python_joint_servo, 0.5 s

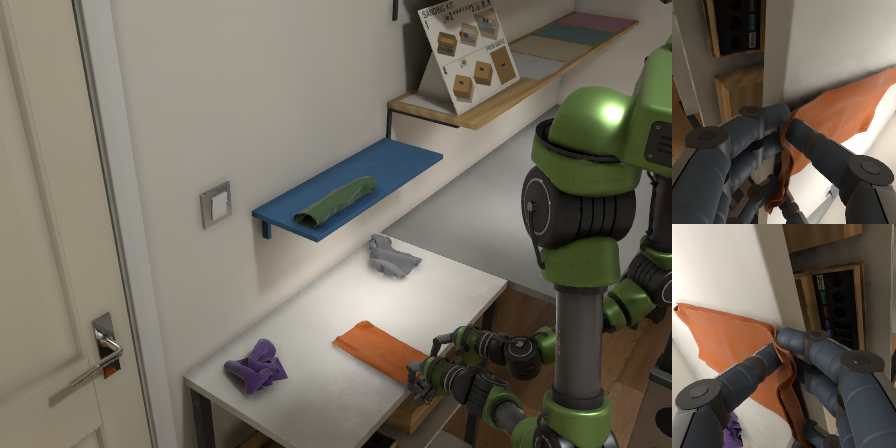R joints -56 -19 88 -94 -57 -63, 406 -26 17, 67 8 -74, -74 12 -66, 0, tips 0 -7 146, 12 5 148, -12 5 148. L joints -40 -27 94 -112 -35 -46, 400 72 18, 65 -23 -73, 75 6 65, 0, tips 0 8 147, 12 -5 148, -12 -5 148. Torso joints 715. Camera -189 1071 1093, 55 -67 -50, -76 -64 1
right.servo_j([-0.985, -0.327, 1.541, -1.640, -0.989, -1.094])
right.gripper.move(0.000)
right.move_thumb(0.000, -0.007, 0.146)
right.move_index(0.012, 0.005, 0.148)
right.move_middle(-0.012, 0.005, 0.148)
left.servo_j([-0.700, -0.480, 1.637, -1.954, -0.605, -0.809])
left.gripper.move(0.000)
left.move_thumb(0.000, 0.008, 0.147)
left.move_index(0.012, -0.005, 0.148)
left.move_middle(-0.012, -0.005, 0.148)
torso.move(0.715)

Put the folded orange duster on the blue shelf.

right.servo_j([-0.961, -0.346, 1.732, -1.485, -1.004, -1.318])
right.move_thumb(0.000, 0.007, 0.139)
right.move_index(0.012, -0.007, 0.142)
right.move_middle(-0.012, -0.009, 0.142)
left.servo_j([-0.658, -0.518, 1.835, -1.685, -0.525, -1.112])
left.move_thumb(0.000, 0.000, 0.143)
left.move_index(0.012, 0.004, 0.145)
left.move_middle(-0.012, 0.002, 0.145)
